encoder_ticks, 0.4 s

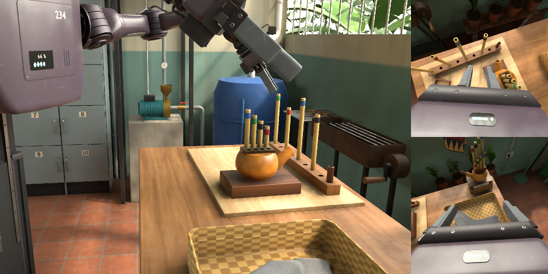R joints -32 136 33 99 -30 6 132, 670 -243 401, 74 20 -65, 26 -96 1, 110. L joints 116 86 -105 104 -68 -9 -69, 544 460 281, 57 5 -82, 9 -100 0, 31. Torso joints 749. Base. Camera 740 -691 431, -32 91 -26, 94 34 1
1686,3596,2426,3178,1702,2121,3547,110,3372,3026,856,3226,1272,1949,1260,31,749,0,0,2048

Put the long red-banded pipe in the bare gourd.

1685,3596,2426,3177,1702,2121,3547,110,3314,3030,851,3030,1353,2048,1044,31,749,0,0,2048
